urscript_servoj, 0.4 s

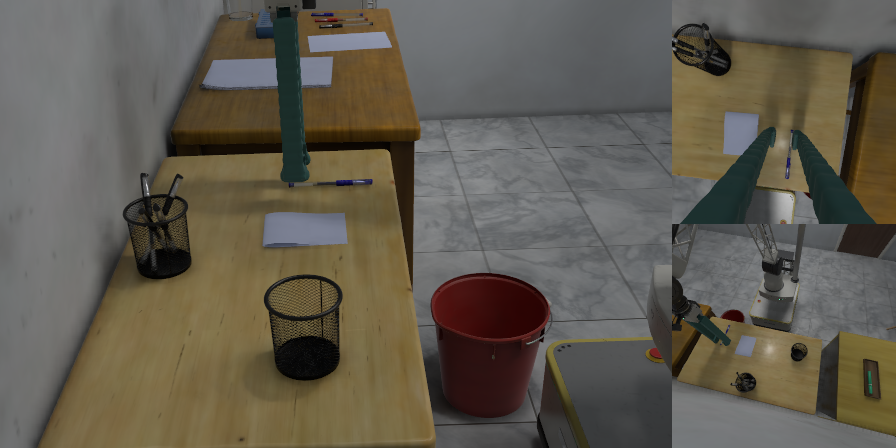R joints 9 22 97 1 62 -10, 829 -118 63, 0 2 -100, 0 -100 -2, 43. Torso joints 145. Camera 747 1147 637, 1 -87 -49, -100 1 -4
servoj([0.1629, 0.3806, 1.6851, 0.0223, 1.0828, -0.1693])
rq_move(197)
set_torso([0.145])

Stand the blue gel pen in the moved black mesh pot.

servoj([0.1793, 0.3948, 1.7004, 0.0039, 1.0462, -0.1751])
